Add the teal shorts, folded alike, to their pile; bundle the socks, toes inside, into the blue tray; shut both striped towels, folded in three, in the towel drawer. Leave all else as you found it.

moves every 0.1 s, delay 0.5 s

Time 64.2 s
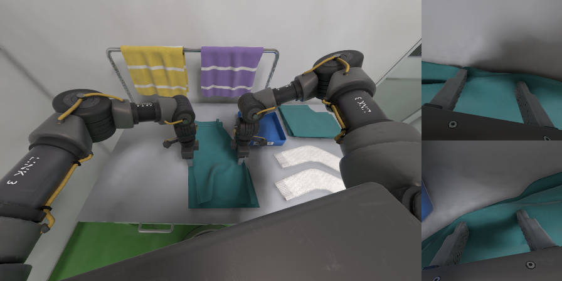C552 R533647338500600500501500400070e585546341 L475647338500600500499500600069e426554312 E485552

R500503500 L500503500
hold
R500503500500499500494 L500504500500500500495
hold
R500504501500500500500
hold
R500503501
hold
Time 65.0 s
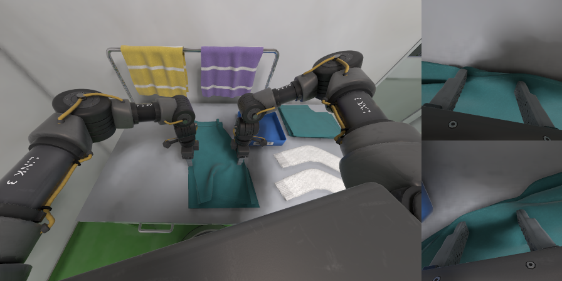C552 R533647339500600500501500400070e585546341 L475646338499600500499500600069e426554312 E485552

R500504501500500500494 L500504501501500500494
hold
hold
R501503501
R501503501500500500495 L500504501500500500495
hold
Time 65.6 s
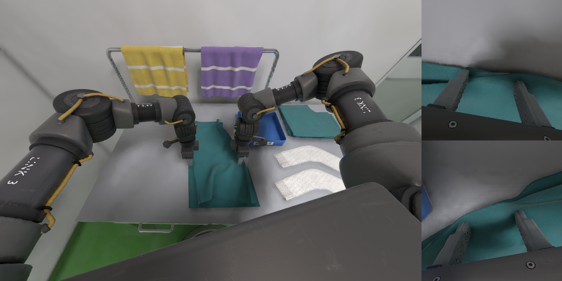C552 R533647339500600500501500400065e585546341 L475647337499600499499501600064e426554313 E485552

R500504501
hold
R500504501500500499494 L500504501501500500495
hold
hold
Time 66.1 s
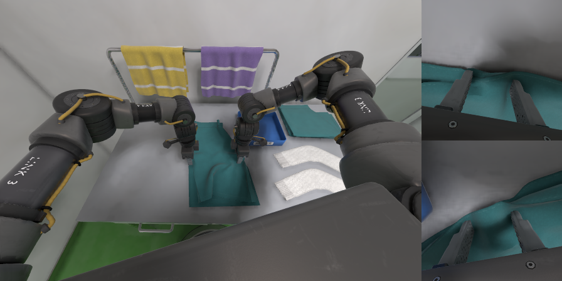C552 R533647339499600500501500400055e586546341 L475647337500600499499501600054e426554313 E485552

hold
R501503501500500500495 L500504502500500500494
hold
hold
R500504500
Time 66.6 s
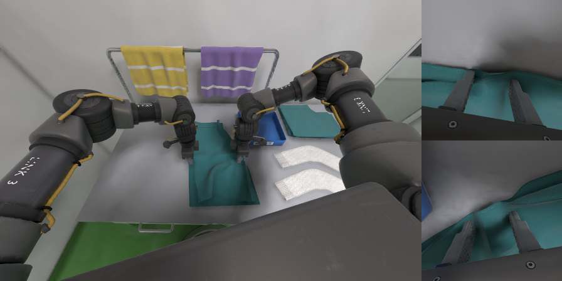C552 R533647339500600500501500400049e585546341 L475647337500600500499500600049e426554313 E485552

R500504500500500500494 L500503501501500500495
hold
R501504501 L500504501
hold
R501504501500500500495 L500504501500500500494
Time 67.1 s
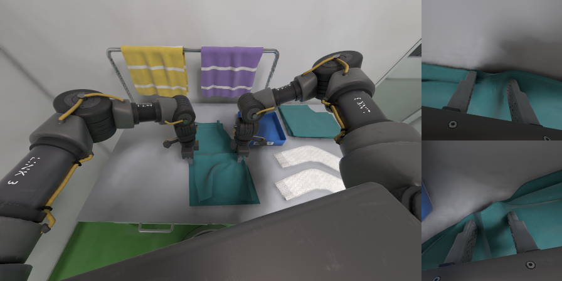C552 R533647339500600500501500400045e585546341 L475647338500600499499501600044e426554313 E485552

hold
hold
hold
R501503501500500500494 L500504501500499500495
hold
hold
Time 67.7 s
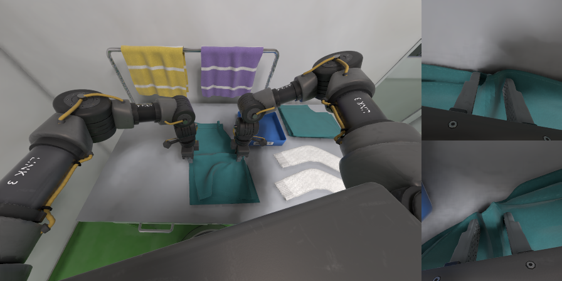C552 R533647339499600500501500400035e586546341 L476647338500600499499501600034e426555313 E485552

R500504500
R500504500500500499494 L499504500500500500494
hold
R501504501
hold
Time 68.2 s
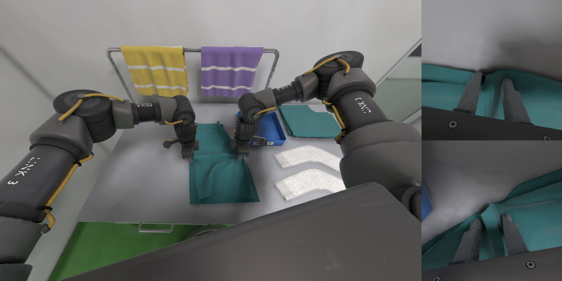C552 R533647339499600500501500400030e586546341 L476647338500600499499501600029e426555313 E485552

R501504501500500500495 L500504501500500501495
hold
hold
hold
R501503501500500500493 L499504500500500500493
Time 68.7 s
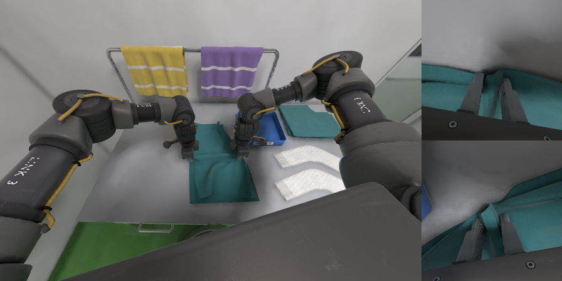C552 R533647339500600500501500400024e585546341 L475647338500600500499500600024e426555313 E485552

hold
R501504501 L500504500500500500492
hold
R500504500500500499493 L500505500500500500495
R500504500500500499493 L499504500500500500495
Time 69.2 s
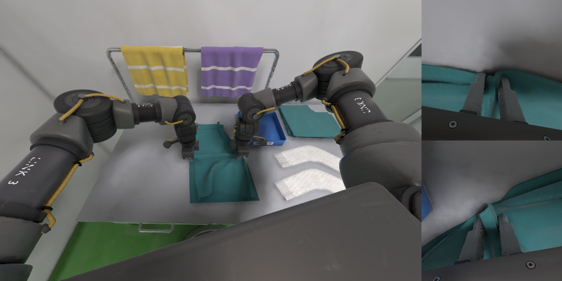C552 R533647339499600500501500400015e585546341 L476647338499600500499500600015e427555313 E485552

R501504501500500500494 L499504500
R501504501500500500494
R501503501500500500494
hold
R501504501
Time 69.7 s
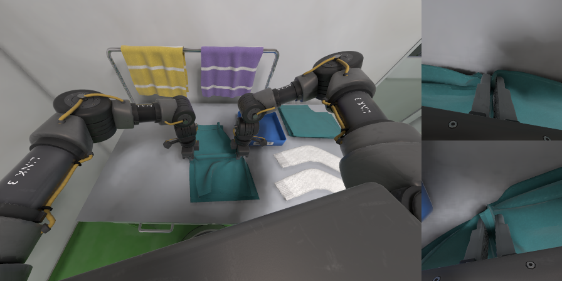C552 R533647339500600500501500400011e586546341 L476647338499600500498500600006e426555313 E485552

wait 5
R501499501 L499499500
R501493500 L499494500e502490502
R501486500499500499500 L499487501499501500500e501481501
R501480500 L500480501e501477501
R500477500 L499477499e498475501
R500476500 L499476499e501474499
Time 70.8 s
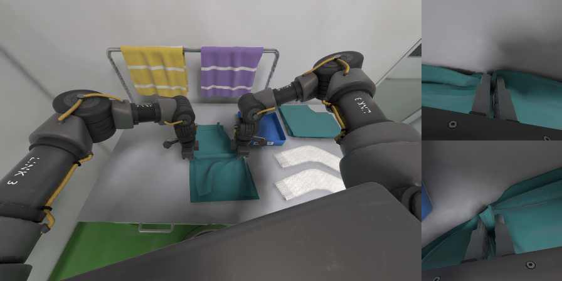C552 R533647339499600500501501400010e586546341 L476647338500600501499499600006e426555313 E485552

R500476500 L499476500e499475499
R501477500 L500477500e498481499
R501476500 L499476500e496481498
R501478500 L499479500
R500482499 L499482500
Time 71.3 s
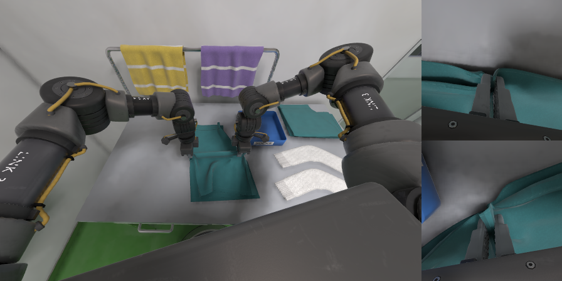C552 R533639338500600500501500400010e587539340 L475639337500600500499500600006e426544312 E485552

R500487500500500499500 L499486500e499485498
R501494500
hold
hold
hold
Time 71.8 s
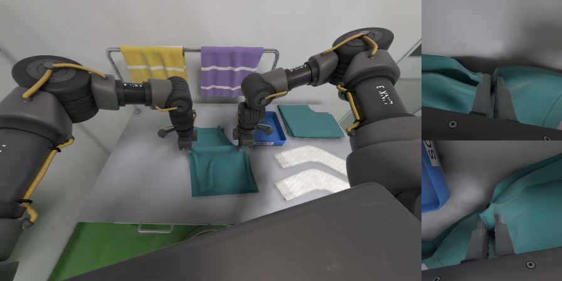C552 R533628338500600500501500400010e588533339 L475629337500600500499500600006e425536312 E485552

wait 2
R500492499 L500492500
R500483499 L500483501
R500472499 L501472501e500475493
R499467499e503469489 L501467500e502470491
R499464499500501500500e502465487 L501463500e501469491
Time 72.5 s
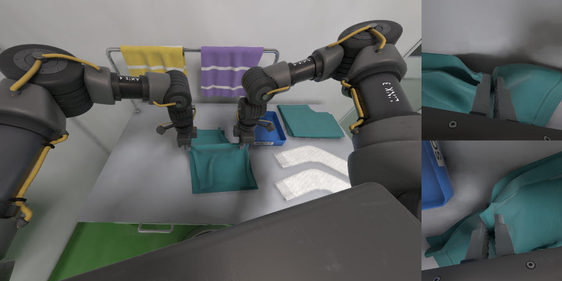C552 R533625338501600500501500400010e588530338 L475625337500600499499501600006e425533311 E485552

R499464499e503468488 L500463500500500499500e499473493
R498466500500500501500e505475489 L499466500501499500500
R497467502501498501500e504479490 L498467501501498500500e499473490
R494467505503496501500e499479491 L495467501502497501500e499469487
R489468508504495501500e493474490 L490468501504495501500e494471486
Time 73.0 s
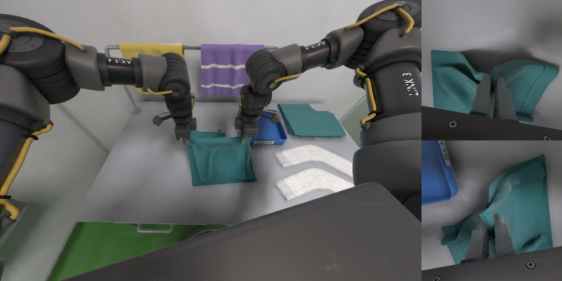C552 R533610338500600500501500400010e589517335 L476610338500600500499500600006e426520308 E485552

R484469512504494501500e486470489 L485470500504494501500e489476486
R480471515504494501500e483473490 L480471501504494501500
R477473517505494501500 L478473502504494501500
R478476517505494501500 L479475503505494501500e486480485
R477478518506493501500 L480478503506493501500e488478483
